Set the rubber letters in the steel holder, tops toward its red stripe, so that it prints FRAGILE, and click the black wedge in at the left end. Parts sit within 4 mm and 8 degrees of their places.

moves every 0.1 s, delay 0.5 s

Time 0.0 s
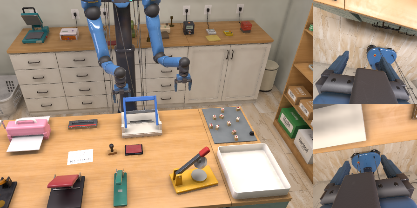C537 R440796649500600500401500486094e404755718 L549796684500600500401500486094e506761747

hold
R499500500500501500500
R496500500500502500500
R488499498500507500500
R479499496500513500500
R468500492500520500500
R457500488500527500500
R451500483500532500500
R450500479500534500500
R451500476500535500500
R453500473499535500500
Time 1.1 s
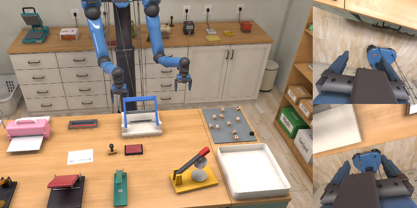C537 R435796648500600500400500497094e402756718 L549796683500600500401500486094e506761747

R455499469499535501500
R456499466500535501500
R459499464500534500500
R462500462499533500500
R469500465499528501500
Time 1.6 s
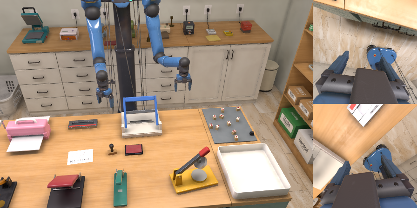C537 R409797638501600501416500554094e393755714 L549796683500600500401500486094e506761747

R477499472500522501500
R486499481499514500500
R493499490499507500500
R497499496499503500500
hold
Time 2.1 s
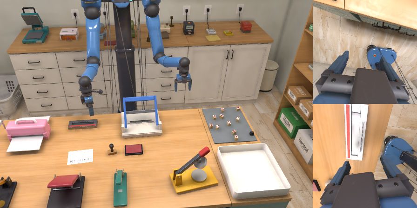C537 R386797619501600500467500594094e385746699 L549796683500600500401500486094e506761747

R500500500500500500500
hold
hold
R500501500
R498503500
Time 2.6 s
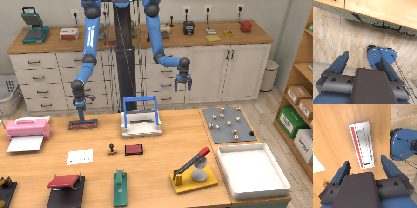C537 R378797610500600500491500600094e382738690 L549796683500600500401500486094e506761747

R496508500
R495514500
R495520500
R496524499
R497525500
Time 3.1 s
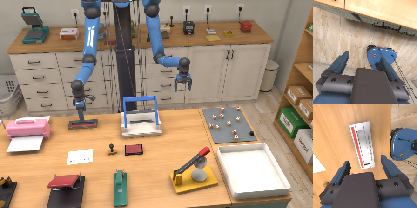C537 R378797610500600500491500600094e382738690 L549796683500600500401500486094e506761747

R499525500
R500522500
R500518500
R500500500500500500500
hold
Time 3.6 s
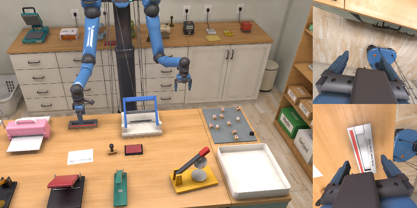C537 R376806610500600500491500600094e381737689 L549796683500600500401500486094e506761747

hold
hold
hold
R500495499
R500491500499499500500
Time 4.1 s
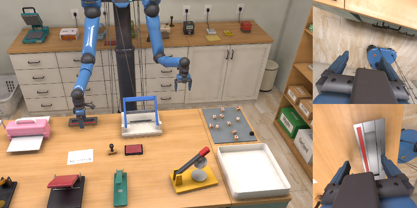C537 R376813610500600501491499600094e381735687 L549796683500600500401500486094e506761747

R500490503
R498490507
R496492514500499500500
R495496521
R494499525500499500500
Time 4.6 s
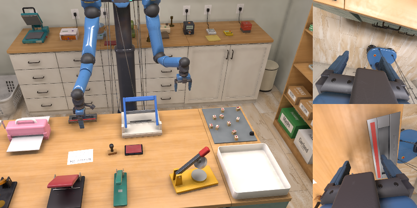C537 R375813610500600501491499600094e381735687 L549796683500600500401500486094e506761747

R494500525
R496500520500499500500
R497500513
R498500506
R500500502
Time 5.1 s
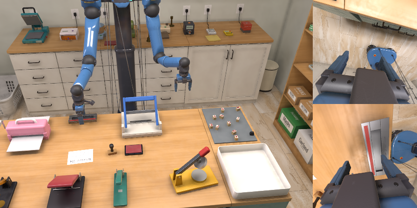C537 R374808616500600500489500599094e380743695 L549796683500600500401500486094e506761747

hold
hold
R500503501
R500506501
R500511501
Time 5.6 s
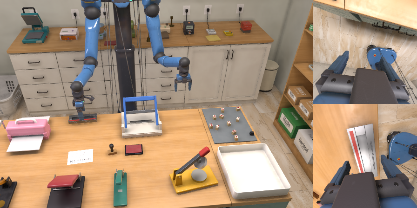C537 R372808625500600499488501599094e380750704 L549796684500600500401500486094e506761747

R500514500
R500516500
R500515500
R500511500
R500507500
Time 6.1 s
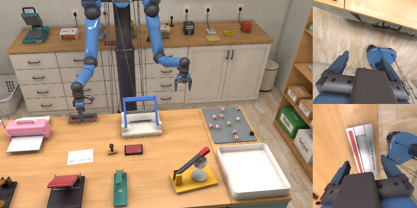C537 R372810625500600500488500599094e380750705 L549796683500600500401500486094e506761747

R500503500
hold
hold
R500500500500500500460
R500500500500500500460
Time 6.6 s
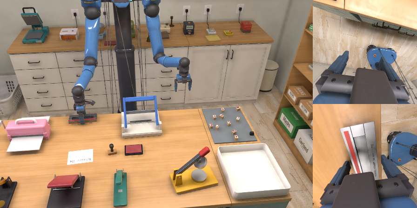C537 R372817625500600500488500599094e380750704 L549796683500600500401500486094e506761747

R500499500499500500460
R500499500499500500460
R500500500500500500460
R500500500500500500490
R500497500500500500490
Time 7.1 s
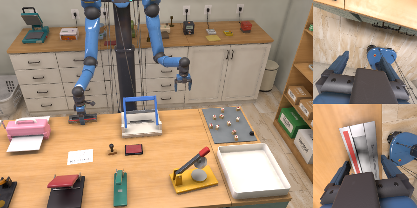C537 R372818625500600500488500599092e380750704 L549796683500600500401500486094e506761747

R500491500500500500490
R500482500
R500469499
R501461503499499500500
R502455509499498500500
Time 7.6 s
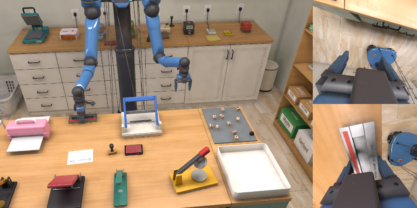C537 R372818625500600500488500599070e380750704 L549796683500600500401500486094e506761747

R504461517499496500500
R506472524499494501500
R509484534500491501500
R510490539500489500500
R510493543500489500500
